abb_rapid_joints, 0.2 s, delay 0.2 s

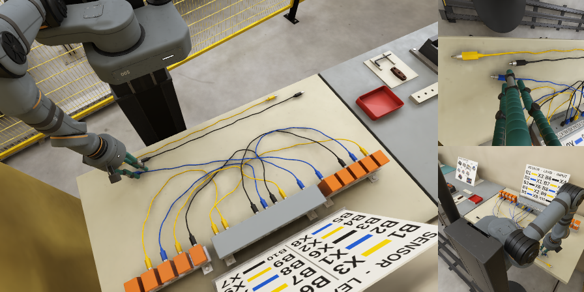R joints 109 -98 64 121 105 18 10, 314 -130 889, 7 25 -97, -70 70 13, 30. Torso joints 936. Base. Camera 730 12 1683, -42 17 -89, 44 90 -4
MoveAbsJ [109.0,-97.9,63.6,120.8,104.8,18.5,10.3], vmax, fine, tool0;
g_MoveTo 29.9;
Set_torso [935.7];
Set_base [0.0,0.0,0.0];

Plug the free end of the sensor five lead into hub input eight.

MoveAbsJ [109.7,-98.2,65.9,119.6,109.6,18.8,4.8], vmax, fine, tool0;
Set_torso [938.7];
